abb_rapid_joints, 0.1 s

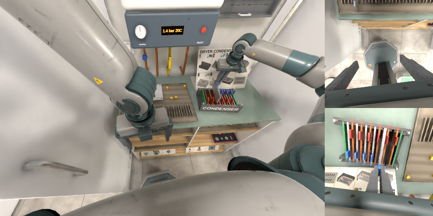R joints 79 71 -77 104 -102 85 49, 598 -499 167, 21 -6 -98, 28 96 0, 6. L joints 147 -5 -122 142 -60 29 -69, 280 -2 233, 0 0 -100, 0 -100 0, 128. Torso joints 756. Camera 127 -20 633, 59 -13 -80, -22 -97 0
T_ROB_R: MoveAbsJ [79.1,70.8,-77.4,103.7,-102.5,84.8,48.8], vmax, fine, tool0;
T_ROB_R: g_MoveTo 6.0;
T_ROB_L: MoveAbsJ [147.2,-4.8,-122.0,142.1,-60.5,29.1,-68.6], vmax, fine, tool0;
T_ROB_L: g_MoveTo 128.0;
Set_torso [756.1];

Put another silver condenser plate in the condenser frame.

T_ROB_R: MoveAbsJ [77.0,70.9,-78.0,103.9,-103.7,82.5,49.3], vmax, fine, tool0;
T_ROB_R: g_MoveTo 0.0;
